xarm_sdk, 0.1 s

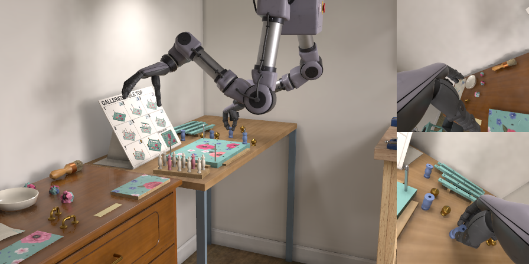R 350 -494 53, 0 0 -100, 87 -50 0, 13, tips 15 31 124, 21 58 125, 5 60 126, -12 41 57, -27 39 52. L 466 288 316, 12 34 -93, -88 -40 -26, 96, tips 15 12 123, 26 -105 124, 5 -106 125, -16 -106 122, -40 -102 103. Base. Camera -216 1869 604, 29 -93 -23, -96 -29 -1
right.set_servo_cartesian([349.7, -494.2, 52.8, 179.9, 0.0, 60.1])
right.set_gripper_position(117)
right.move_thumb(14.8, 30.7, 124.3)
right.move_index(21.4, 57.7, 124.9)
right.move_middle(5.0, 60.2, 125.6)
right.move_ring(-11.6, 41.3, 56.9)
right.move_little(-27.4, 38.8, 52.3)
left.set_servo_cartesian([465.6, 288.1, 315.6, -164.6, 14.3, -61.5])
left.set_gripper_position(850)
left.move_thumb(15.0, 12.0, 123.1)
left.move_index(25.9, -105.4, 124.4)
left.move_middle(5.0, -106.2, 125.3)
left.move_ring(-16.1, -106.3, 121.7)
left.move_little(-39.7, -102.0, 103.2)
base.move(0.0, 0.0, 0.0)

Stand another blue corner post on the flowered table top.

right.set_servo_cartesian([360.2, -480.6, 76.8, 179.8, 0.0, 60.1])
right.set_gripper_position(0)
right.move_thumb(16.1, 40.4, 121.1)
right.move_index(21.4, 53.3, 123.4)
right.move_middle(5.0, 54.5, 123.5)
right.move_ring(-11.4, 41.1, 57.0)
right.move_little(-27.1, 38.6, 52.4)
left.set_servo_cartesian([465.5, 287.9, 315.6, -164.6, 14.3, -61.5])
